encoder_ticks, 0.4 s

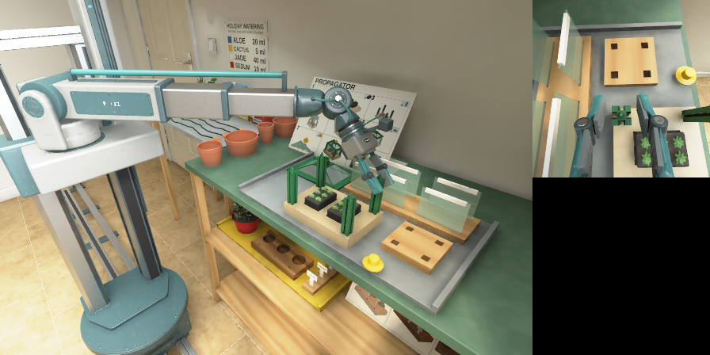R joints -42 88 144 147 -32 -59 -129, 756 508 952, 67 0 -74, 1 -100 1, 38. Torso joints 656. Base. Camera 1058 -111 1343, -67 56 -49, 66 75 -4
1565,3051,144,147,1687,1379,586,38,656,0,0,2048

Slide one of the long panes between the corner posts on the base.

1532,3107,149,152,1693,1312,583,31,656,0,0,2048
